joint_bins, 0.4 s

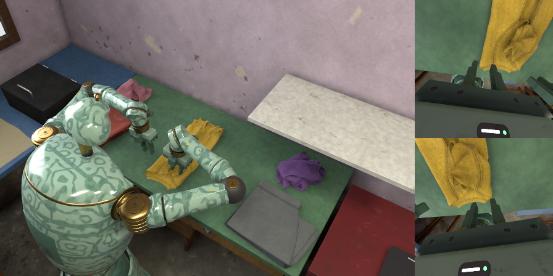R joints 109 41 -86 126 -115 103 45, 419 -112 103, -1 14 -99, 13 -98 -14, 29. L joints 104 28 -80 122 -124 111 65, 418 50 107, 2 -13 -99, 13 -98 14, 28. Torso joints 194. Base. Camera -245 -833 1296, 53 45 -72, 64 -77 0

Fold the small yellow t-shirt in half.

116 130 116 132 111 119 133 67 112 117 114 140 109 121 152 65 128 128 128 128
